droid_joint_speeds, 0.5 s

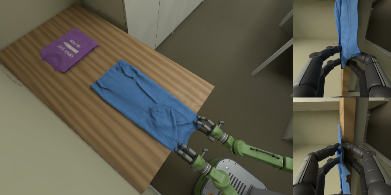R joints -21 -13 7 95 88 21 82, 598 -87 736, 100 4 -4, -4 0 -100, 0, tips 19 -9 143, 18 7 142, -18 8 143, -18 -8 143. L joints -21 -16 11 93 -83 -28 98, 589 108 736, 100 4 -4, -4 0 -100, 0, tips 18 9 144, 18 -6 144, -18 -8 144, -18 8 144. Torso joints 540. Base. Camera 672 289 1576, 26 -32 -91, -76 -65 1

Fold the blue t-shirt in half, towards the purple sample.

[0.00, 0.01, -0.01, 0.00, -0.03, 0.00, 0.03, 1.00, 0.000, 0.005, -0.003, 0.000, -0.003, -0.003, 0.000, -0.005, -0.005, 0.000, 0.004, -0.002, 0.00, 0.00, 0.00, -0.02, -0.04, 0.00, 0.04, 1.00, 0.000, -0.003, -0.001, 0.000, 0.003, -0.004, 0.000, 0.003, -0.004, 0.000, -0.003, -0.004, 0.030, 0.000, 0.000, 0.000]
